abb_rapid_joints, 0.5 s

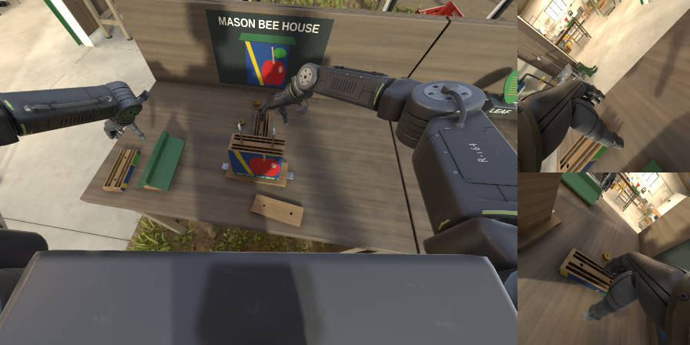R joints 81 22 -103 62 119 -44 -50, 607 -48 55, 0 -1 -100, 28 96 -1, 74, tips 13 -4 105, 17 83 105, 3 82 105, -11 82 102, -23 80 90. L joints 94 57 -122 88 57 -77 120, 535 440 57, 0 1 -100, -25 -97 0, 73, tips 12 4 105, 18 -82 105, 3 -82 105, -10 -82 102, -23 -82 89. Torso joints 714. Base. Camera 118 0 566, 47 1 -88, 1 -100 0
T_ROB_R: MoveAbsJ [81.4,22.3,-103.2,61.8,119.1,-43.8,-49.5], vmax, fine, tool0;
T_ROB_R: g_MoveTo 73.7;
T_ROB_R: Set_thumb [13.1,-4.1,104.8];
T_ROB_R: Set_index [17.5,82.6,105.3];
T_ROB_R: Set_middle [3.4,81.8,105.4];
T_ROB_R: Set_ring [-10.5,82.4,102.2];
T_ROB_R: Set_little [-22.8,80.3,89.6];
T_ROB_L: MoveAbsJ [93.9,56.6,-121.9,88.3,56.6,-76.5,119.5], vmax, fine, tool0;
T_ROB_L: g_MoveTo 73.2;
T_ROB_L: Set_thumb [12.4,3.6,104.6];
T_ROB_L: Set_index [17.8,-82.1,105.3];
T_ROB_L: Set_middle [3.0,-82.3,105.4];
T_ROB_L: Set_ring [-10.5,-82.1,102.4];
T_ROB_L: Set_little [-23.1,-82.3,88.8];
Set_torso [714.5];
Set_base [0.0,0.0,0.0];

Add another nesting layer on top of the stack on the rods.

T_ROB_R: MoveAbsJ [81.4,22.2,-103.2,61.6,119.2,-43.8,-49.6], vmax, fine, tool0;
T_ROB_R: g_MoveTo 74.3;
T_ROB_R: Set_index [17.4,82.9,105.3];
T_ROB_R: Set_middle [3.4,82.0,105.4];
T_ROB_R: Set_ring [-10.5,82.6,102.2];
T_ROB_R: Set_little [-23.0,82.6,88.0];
T_ROB_L: MoveAbsJ [93.9,56.4,-121.9,88.1,56.7,-76.5,119.5], vmax, fine, tool0;
T_ROB_L: g_MoveTo 73.3;
T_ROB_L: Set_thumb [12.2,3.6,104.6];
T_ROB_L: Set_index [17.8,-82.5,105.2];
T_ROB_L: Set_middle [3.0,-82.6,105.3];
T_ROB_L: Set_ring [-11.0,-82.3,102.4];
T_ROB_L: Set_little [-23.1,-82.4,88.7];
Set_base [-4.4,-66.7,10.5];
